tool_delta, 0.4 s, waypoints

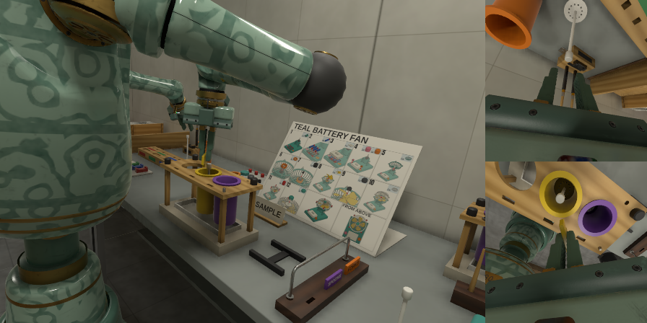R -77 184 704, -5 100 -4, 100 5 -7, 5. L -235 231 1368, 20 82 53, -93 0 36, 28. Base. Camera 395, 2 26 96, 100 -7 0

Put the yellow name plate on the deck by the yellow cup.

R509479505497501464496 L500500500 B500500500
